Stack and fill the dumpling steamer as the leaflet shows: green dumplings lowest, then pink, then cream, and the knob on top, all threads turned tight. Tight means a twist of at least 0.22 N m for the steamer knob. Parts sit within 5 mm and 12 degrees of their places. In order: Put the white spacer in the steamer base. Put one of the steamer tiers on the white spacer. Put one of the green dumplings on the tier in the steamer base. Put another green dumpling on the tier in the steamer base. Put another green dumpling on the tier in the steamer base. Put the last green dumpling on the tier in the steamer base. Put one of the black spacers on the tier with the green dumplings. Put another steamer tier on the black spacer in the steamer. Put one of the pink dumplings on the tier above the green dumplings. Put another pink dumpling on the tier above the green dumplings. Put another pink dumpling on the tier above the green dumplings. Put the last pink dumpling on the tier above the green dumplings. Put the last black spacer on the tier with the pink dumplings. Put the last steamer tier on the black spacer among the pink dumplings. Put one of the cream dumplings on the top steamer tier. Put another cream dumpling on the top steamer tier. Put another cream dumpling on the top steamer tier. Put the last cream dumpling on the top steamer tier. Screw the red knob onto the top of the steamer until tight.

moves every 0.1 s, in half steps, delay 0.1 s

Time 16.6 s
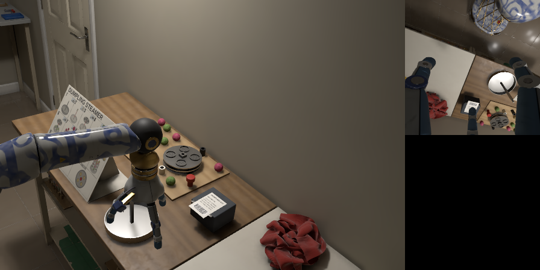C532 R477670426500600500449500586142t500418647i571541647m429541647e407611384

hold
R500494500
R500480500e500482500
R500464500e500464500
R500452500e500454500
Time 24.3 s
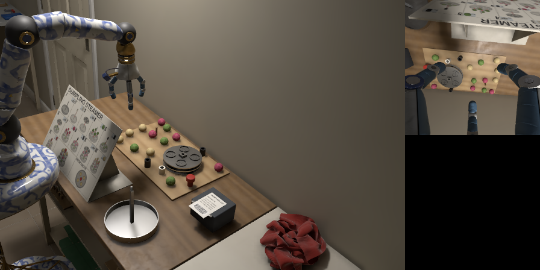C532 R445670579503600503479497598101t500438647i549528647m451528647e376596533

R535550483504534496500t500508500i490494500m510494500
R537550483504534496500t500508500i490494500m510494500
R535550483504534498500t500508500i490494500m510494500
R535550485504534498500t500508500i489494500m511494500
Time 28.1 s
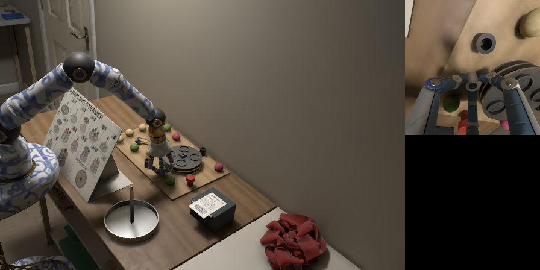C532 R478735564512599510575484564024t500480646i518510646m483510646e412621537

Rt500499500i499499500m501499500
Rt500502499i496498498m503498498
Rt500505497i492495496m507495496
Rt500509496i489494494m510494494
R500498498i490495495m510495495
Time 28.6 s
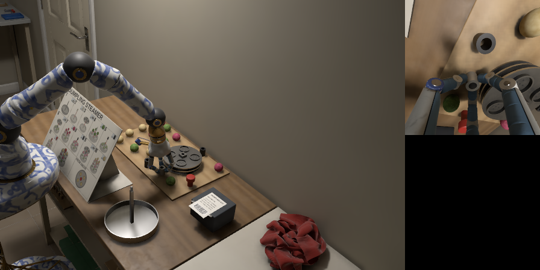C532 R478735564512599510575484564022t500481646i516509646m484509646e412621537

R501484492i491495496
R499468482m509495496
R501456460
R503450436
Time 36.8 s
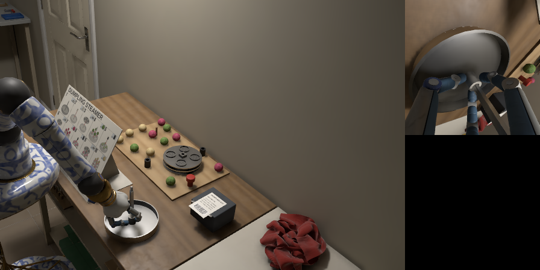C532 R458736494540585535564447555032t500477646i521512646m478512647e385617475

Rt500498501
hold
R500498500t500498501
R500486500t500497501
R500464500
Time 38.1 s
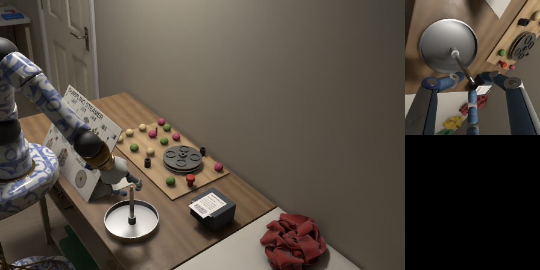C532 R458700494540585534565448555037t500474647i523513646m477513647e372599496

R531452536498500506500
R548490558493500510500
R559516571491500511500
R562526577491500511500
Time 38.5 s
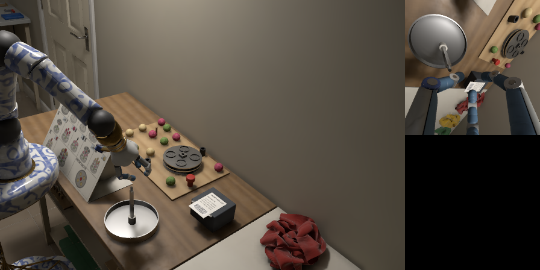C532 R465693504536588530567453557037t500474647i523513646m477513647e373597503

R564528579489500511500
R564528579489500511500
R562528581489500511500
R560530581489500509500
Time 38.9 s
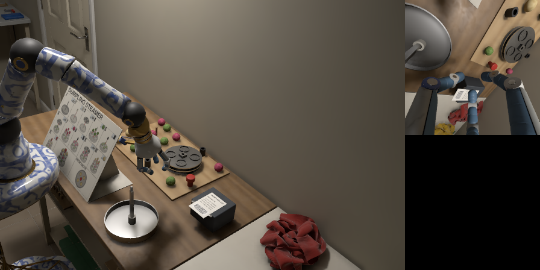C532 R478699520527593524571464560037t500474647i523513646m477513647e387602507

R554530582489502509500
R546530588489502511500
R535530593489500511500
R525530596489500511500
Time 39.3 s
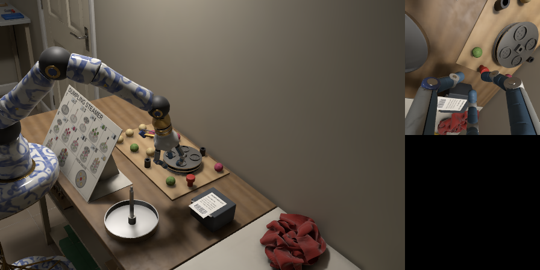C532 R489705538518597516574475562037t500474647i523513646m477513647e402610516

R519530598489500511500
R517530600489500509500
R519530600489500509500
R517530600491500511500
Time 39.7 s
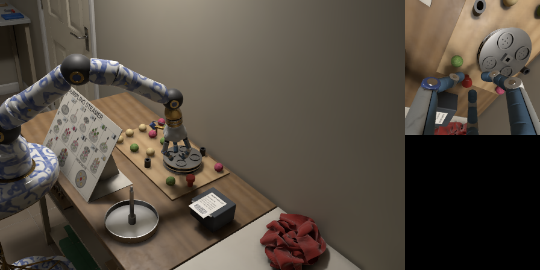C532 R493713562509599507576488564037t500474647i523513646m477513647e415623534

R517530596491500511500
R515530589491500509500
R511530571491500507500
R507530545
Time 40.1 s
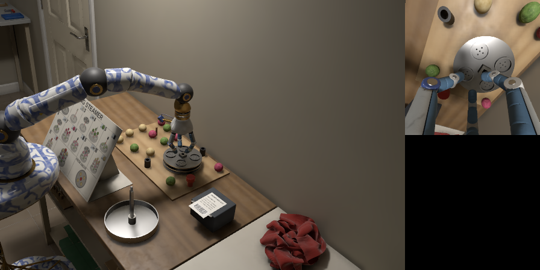C532 R496719580501600500577499564037t500474647i523513646m477513647e422641548

R504524522
R502510506500500500500
hold
R500500500
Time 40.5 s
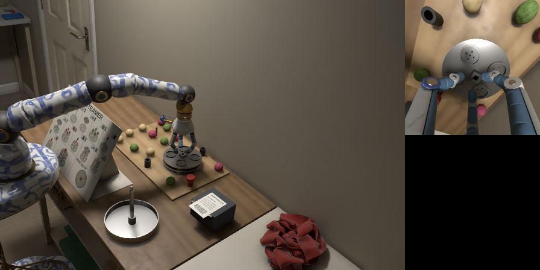C532 R497722583500600500577500564037t500474647i523513646m477513647e423645551

R500500500
R500502500t500502499i499499500m502499499
R500504500t500505498i495497498m506497498
R502506500t500502500i499500500m501499500
R502506502t500503499i496498499m504498499
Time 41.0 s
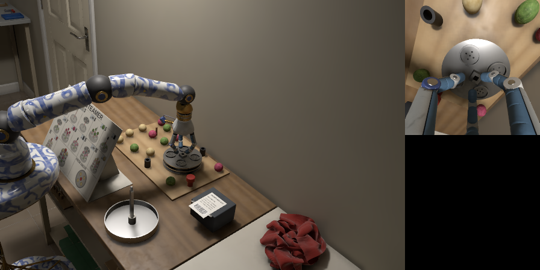C532 R497723583500600500576500564031t500477646i521512645m480512646e423645551

R500508502t500498501i501501501m498501501
R500508500
R500508500
R502508500
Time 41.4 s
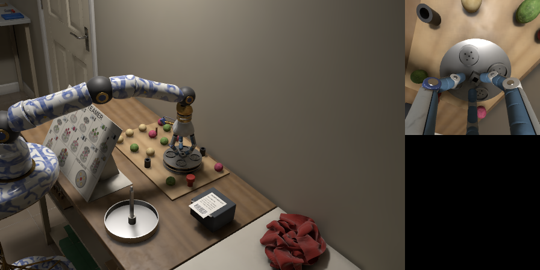C532 R497725583500600500576500564033t500476646i521512646m479512646e424647551

R500510500
R500510500
R500508500
R500508500
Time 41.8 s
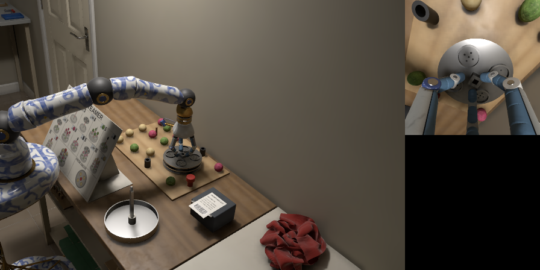C532 R497727583500600500576500564033t500475647i521513646m479512646e424648551

R500510500
R500510500
R500510500
R500510500
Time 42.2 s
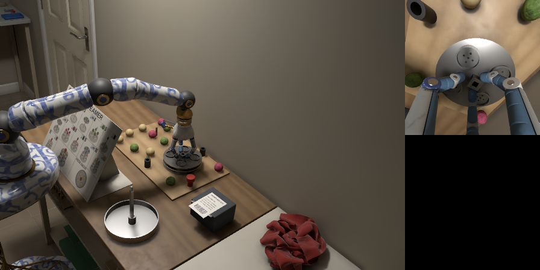C532 R497729583500600500576500564033t500475647i521513646m479512646e424648551

R500508500
R500500500
Rt500499500
hold
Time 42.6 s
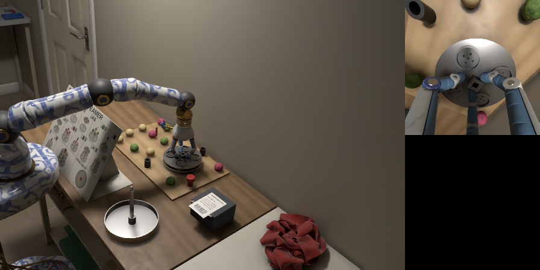C532 R497729583500600500576500564034t500475646i521513646m479512646e424649551

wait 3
Rt500504500i497498500m503498500
Rm504498500
Rt500505500
Rt500505500i497498500m500500501
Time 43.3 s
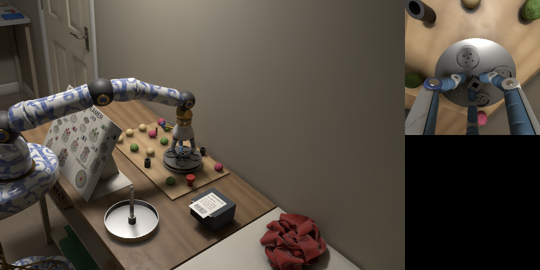C532 R497729583500600500577500564029t500478646i520511646m480511647e424649551

Rt500504500i501500500m499500500
Rt500505500
Rt500505500
hold
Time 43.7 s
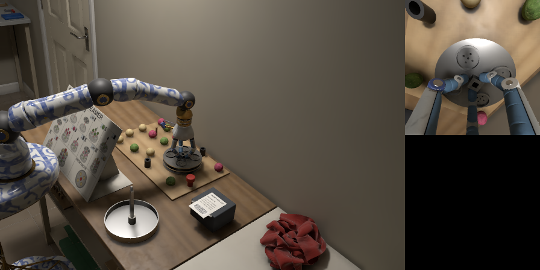C532 R497729583500600500577500564025t500484646i520511646m480511647e424649551

Rt500505500
Rt500505500
Rt500502500
Rt500505497i492496497m509495497
Rt500513492i482490491m519490490
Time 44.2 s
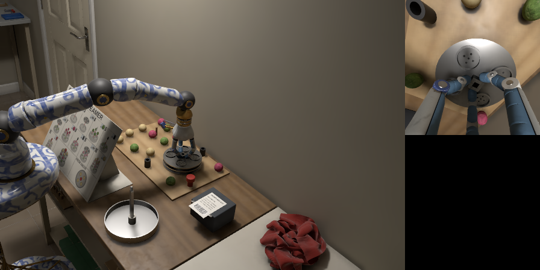C532 R497729583500600500577500564023t500488647i520511646m480511647e424649551

Rt500519487i474485484m527485483
R498492498t500518489i476487485m525487484
R498476494t500515491i476489486
R496460478t500513492m524490486
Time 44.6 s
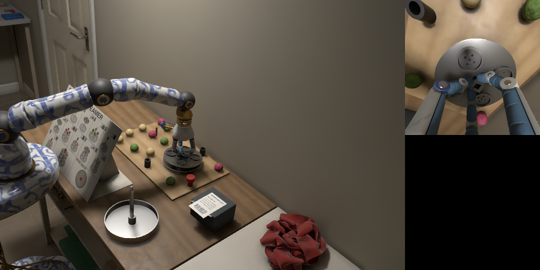C532 R497729583500600500576500564014t500494643i518507645m483507645e424647551

R492446451
R485444427i475491486
R483448412
R481456406
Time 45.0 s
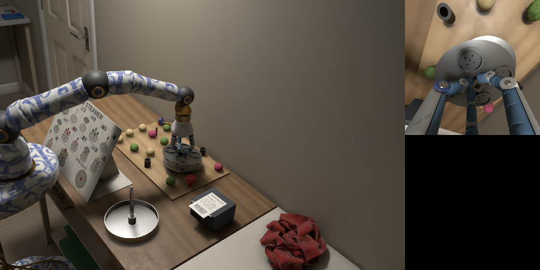C532 R495718571500600500576500564014t500494643i518507645m483507645e420633542

R483460404t500512493m525490486
R483460404
R481460404500502502500
R481462404i475492485m526491485
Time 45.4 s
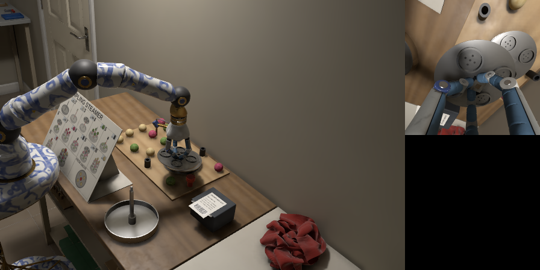C532 R491710551501600500577499564013t500494643i518507645m483507645e414622531

R481464402
R481464404
R481462404
R483462406
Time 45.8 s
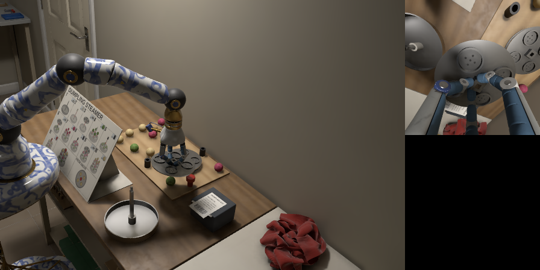C532 R487702531500600500577500564013t500494643i517508645m483508645e409616522

R485464411
R484472421t500511494i474492485
R488478441
R493486463
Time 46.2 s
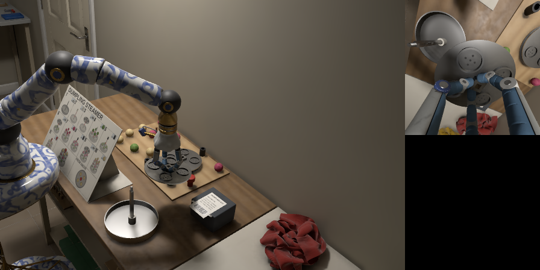C532 R484696514500600500577500564013t500494643i517508645m483508645e405613516

Rt500510494i473492485m527491484
R498498496
hold
hold
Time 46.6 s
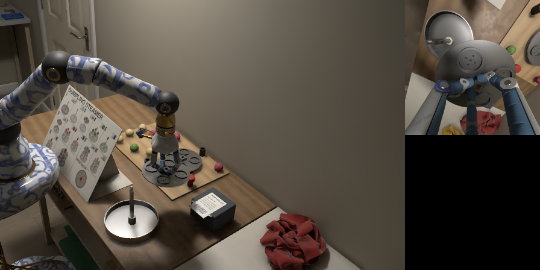C532 R483694509500600500577500564013t500494644i517508645m483508645e404612515

R485498491500500498500
R465500479502500496500t500509494i473492483
R444498466505498492500
R431498459507496492500
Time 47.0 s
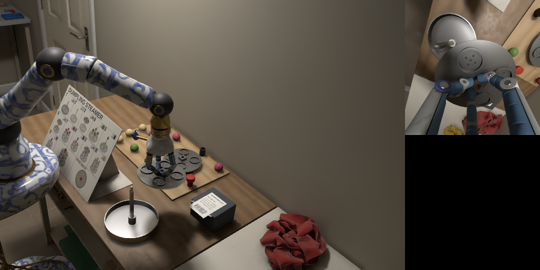C532 R478695506502600501577498564013t500494644i517508645m483508645e401610514

R425500456507498492500t500509495i472492484m528492483
R429500457506498494500
R439504463504498496500
R452506470504498498500
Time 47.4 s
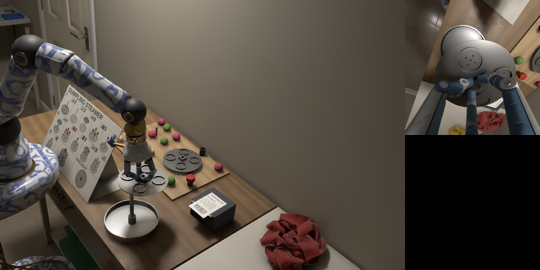C532 R463695497508600506575490565013t500494644i517508645m483508645e387601511

R465508479
R475506484
R487502491500500500500t500508495i472492483
hold
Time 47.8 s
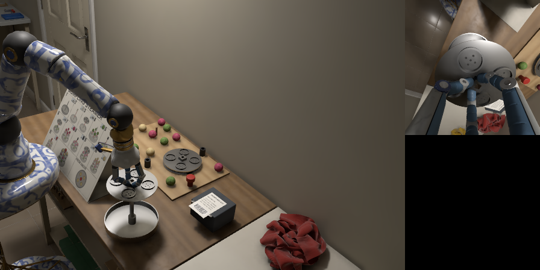C532 R456697493508599507575489566013t500494644i517508645m483508645e381598510

hold
hold
R500502500t500507496i472493483m529492483
R500506500
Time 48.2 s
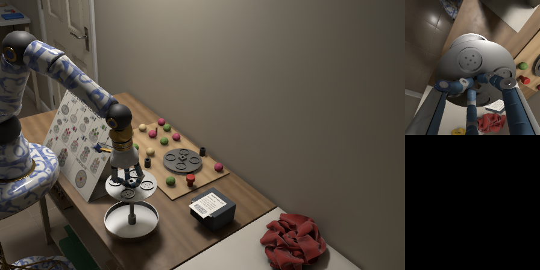C532 R456697493508599507575489566014t500494644i517508645m483508645e381599510

R500508500
R500508500
R500508500
R500510500
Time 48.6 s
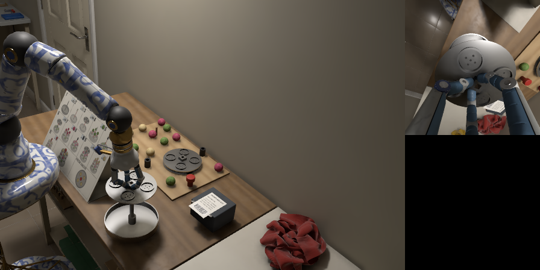C532 R456699493508599507575489566014t500494644i517508645m483508645e382599509

R500510500
R500510500t500506497m529493483
R500510502
R500510502
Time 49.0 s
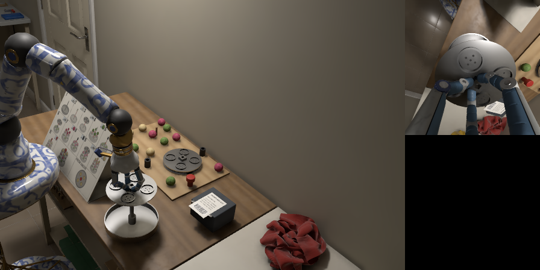C532 R457701493508599507575489566014t500494644i517508645m483508645e383599509

R500508500
R500508498
R500510500
R500510500
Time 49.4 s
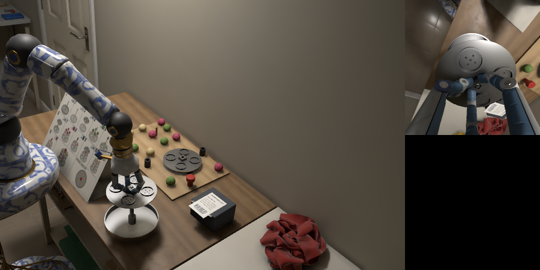C532 R457704493508599507575489566014t500494644i517508645m483508645e384600508

R500506500t500505497i471493482m529493482
hold
hold
Rt500505498i471494483m529494483
hold
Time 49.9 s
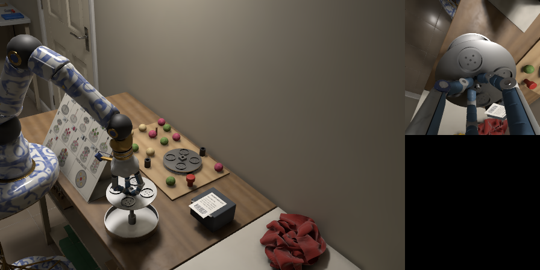C532 R457705493508599507575489566014t500493644i517508645m483508645e385600508

R500498500500496498500
R500498500500488498500
R502500500500484500500
R502500498500482500500
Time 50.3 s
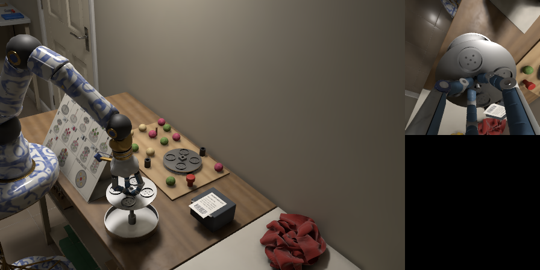C532 R456705493509599508571488570014t500494644i517508645m483508645e385600508

R502498498500480500500
R502498500500480500500t500504498m530494482
R504498498500482500500
R504498498500482500500
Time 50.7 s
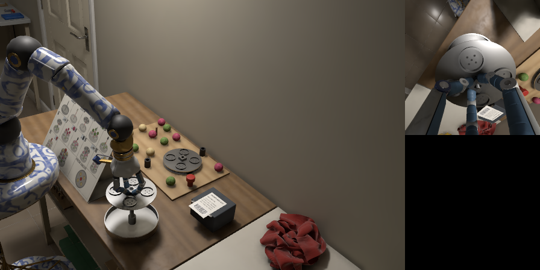C532 R457705493507599509560489579014t500494644i517509645m482507645e385601507

R500498500500502500500
hold
Rt500503498m530496482
Ri472492482
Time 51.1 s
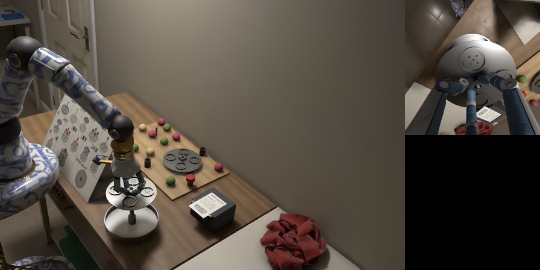C532 R457705493507599509560489579014t500494644i517510645m482507645e385601507

Rm531497482
R500500500500502500500t500502499i473493484m529497484
R500506500500512498500t500501500i476494486m526498487
R500512502500520498500i478495488m524499488
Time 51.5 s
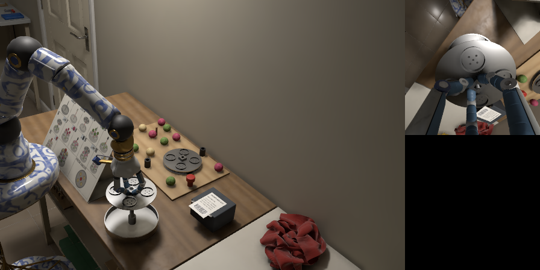C532 R457705493507599509560489579014t500493644i517510645m483507645e385601507

R498518502500524500500t500500501i479495489m522499490
R498522502500524500500i480496490m521500491
R498526502500518500500t500499500i481496491m520500491
R498522502500510500500m519500492
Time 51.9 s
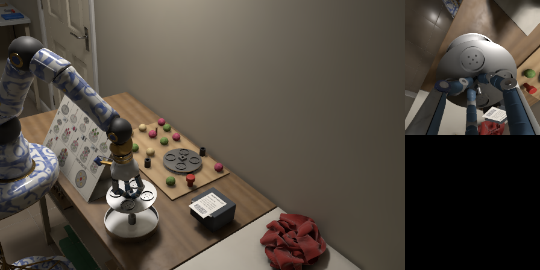C532 R456709493509599507572489568015t500493645i517509645m482507645e386601507

R500514502i482496492
R500504502500502500500
Rm518500492
hold
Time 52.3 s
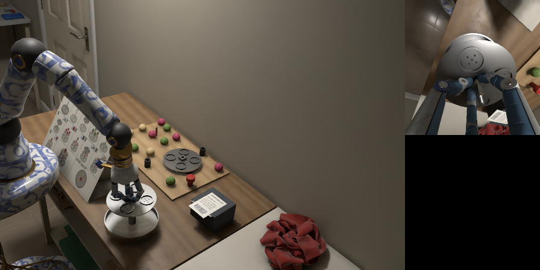C532 R456712493509599507576489564015t500492644i518509645m483508645e387602507

Rt500496499
Ri489498496m511500496
Rt500496500
Rt500494500
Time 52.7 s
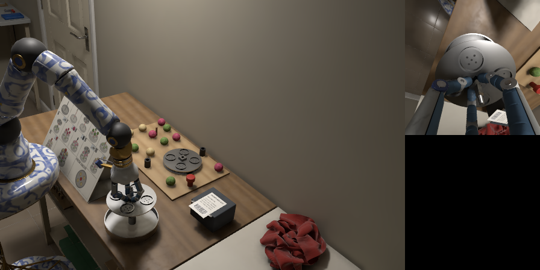C532 R456712493509599507576489564018t500489643i518509645m482508645e387602507

Rt500493501i489498495
Rt500493501
Rt500492502i491499497m509499497
Rt500491502
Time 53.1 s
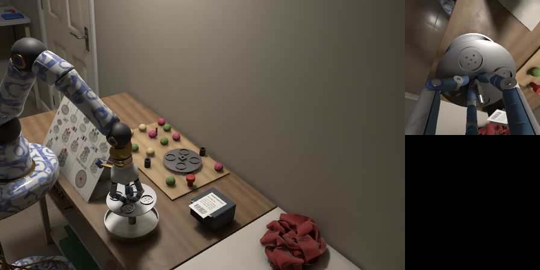C532 R456712493509599507576489564022t500483644i518509645m482508645e387602507

hold
hold
hold
R500514500t500481501
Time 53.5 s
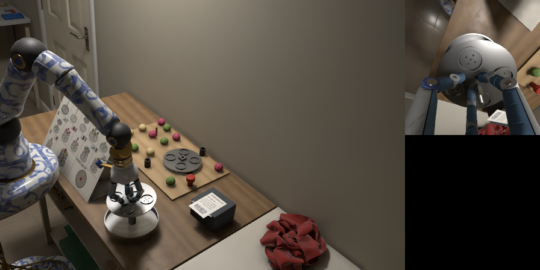C532 R456712493509599507576489564027t500476645i518508646m482508646e387602507

R500528500
R502536500t500481501
R502534502t500479500
R502534502t500476500
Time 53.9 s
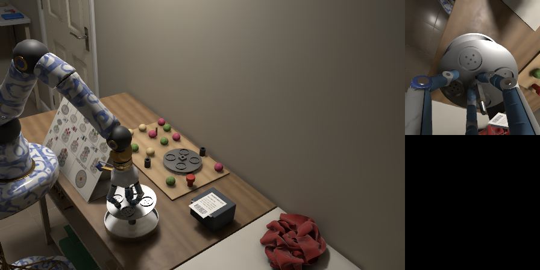C532 R456715493509599506576489564036t500462645i518508645m482508645e389603507

Rt500473499
hold
hold
Rt500499502
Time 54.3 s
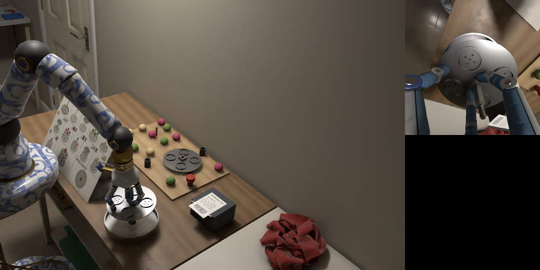C532 R456719493508600506576490565054t500435644i518508645m482507645e392605506

Rt500503504i491499497
Rt500492500
Rt500478494
Rt500476492
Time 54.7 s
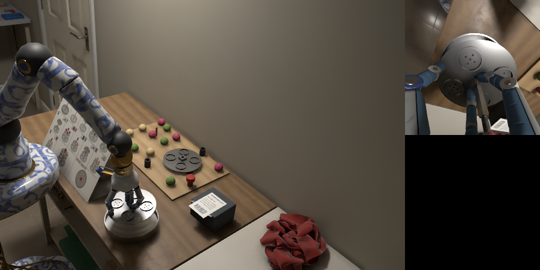C532 R456720493509599507576489564054t500434647i518508646m482507646e391605506

Rt500481493
Rt500488495
Rt500491497m509499497
Rt500493497
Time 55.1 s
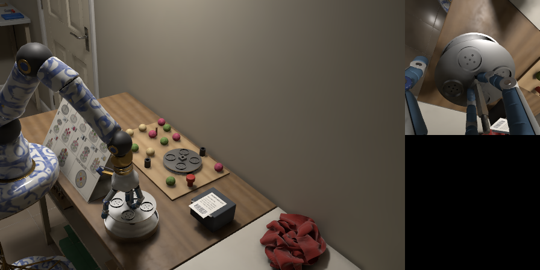C532 R457720494509599507576489564071t500408638i518508646m482507646e391605506

Rt500494498
hold
hold
R498508498509500491500
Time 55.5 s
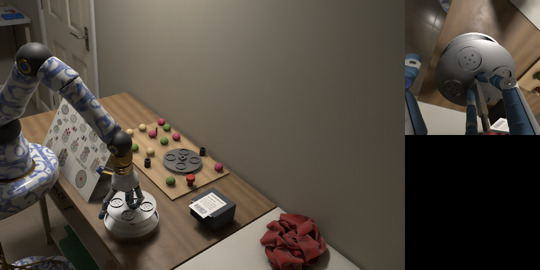C532 R457720493509599507576489564077t500400635i518508646m482507646e391605506

R498518498517500481500
R496520496520500477500
R496520498520500477500
R498520498520500477500
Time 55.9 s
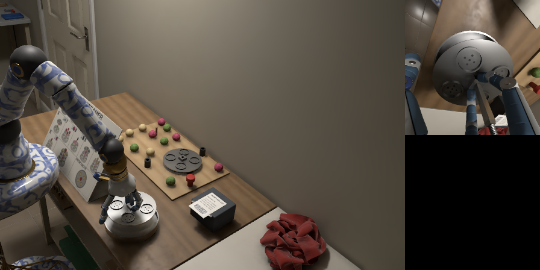C532 R456723493519597516574475563077t500400635i518507645m482507646e389605500

R498520498518500479500
R498528498513500487500
R498532500
R500522500502500498500
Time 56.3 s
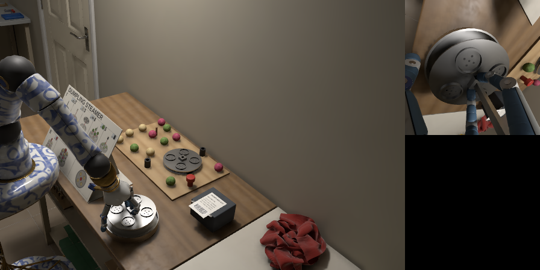C532 R456728493532591527569458559077t500400635i518507645m482507646e385609487

hold
hold
hold
R500502500
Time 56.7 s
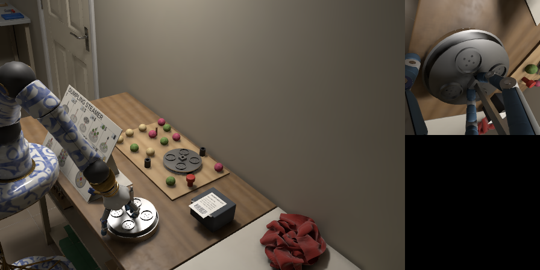C532 R456730493532590528569457558077t500400635i518507645m482507646e386610485

R500506500
R500506500
R500506500
R500508500
